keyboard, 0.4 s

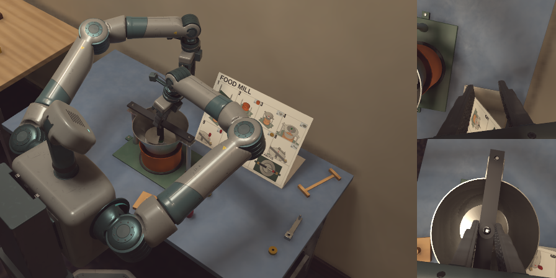R -124 1284 1303, -28 94 20, 59 0 81, 28. L -22 1273 1516, 0 100 0, 28 0 96, 44. Base. Camera 1498, 3 73 69, 100 -4 0

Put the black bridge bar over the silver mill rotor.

R> d1 f10 x10
